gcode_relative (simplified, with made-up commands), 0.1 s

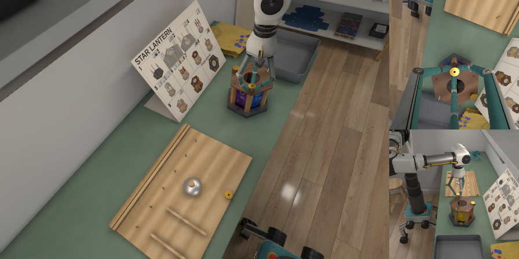R 432 -442 165, 0 0 -100, 98 -22 0, 19, tips 0 -15 199, 14 9 200, -14 8 199. Base. Camera 312 67 706, 33 -41 -85, -86 -51 -8

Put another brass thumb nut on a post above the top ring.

G91 G1 X0.0 Y0.0 Z0.0 A0.0 B0.0 C0.0 S4.6
